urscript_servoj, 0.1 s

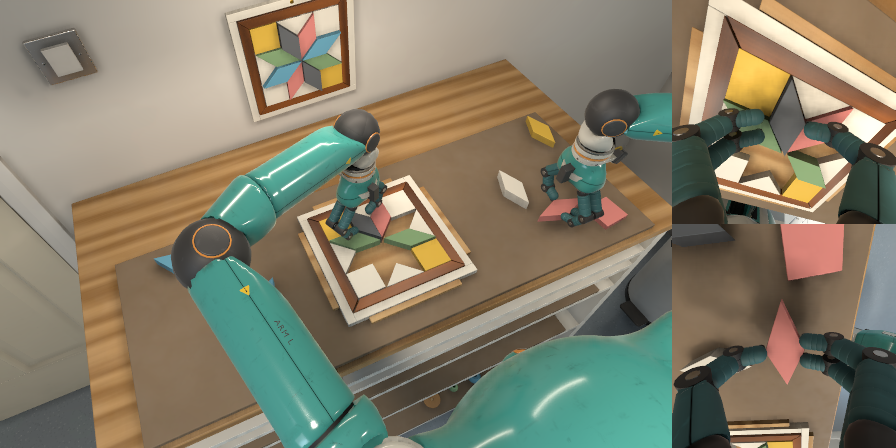R joints 92 97 -56 127 -77 89 55, 398 -304 48, 0 0 -100, -100 1 0, 32, tips 0 -26 129, 12 23 131, -12 23 131. L joints 126 48 -89 89 -75 82 -1, 536 58 47, 1 -1 -100, 40 -92 1, 39, tips 0 29 129, 12 -27 131, -12 -27 130. Torso joints 391. Base. Camera 42 270 778, 56 -18 -81, -39 -92 -6
servoj([1.5998, 1.6937, -0.9717, 2.2239, -1.3433, 1.5552, 0.9654]) # right
rq_move(191) # right
set_thumb([0.000, -0.026, 0.129]) # right
set_index([0.012, 0.023, 0.131]) # right
set_middle([-0.012, 0.023, 0.131]) # right
servoj([2.1947, 0.8456, -1.5528, 1.5511, -1.3006, 1.4318, -0.0156]) # left
rq_move(177) # left
set_thumb([0.000, 0.029, 0.129]) # left
set_index([0.012, -0.027, 0.131]) # left
set_middle([-0.012, -0.027, 0.130]) # left
set_torso([0.391])
set_base([0.000, 0.000, 0.0000])

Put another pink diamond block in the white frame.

servoj([1.7007, 1.6090, -0.9942, 2.2173, -1.3186, 1.6121, 0.9604]) # right
rq_move(221) # right
set_thumb([0.000, -0.019, 0.127]) # right
set_index([0.012, 0.017, 0.129]) # right
set_middle([-0.012, 0.017, 0.128]) # right
servoj([2.1941, 0.9140, -1.5540, 1.5663, -1.2939, 1.4449, -0.0180]) # left
rq_move(176) # left
set_thumb([0.000, 0.028, 0.129]) # left
set_middle([-0.012, -0.028, 0.130]) # left
set_base([0.000, 0.000, 0.0001])
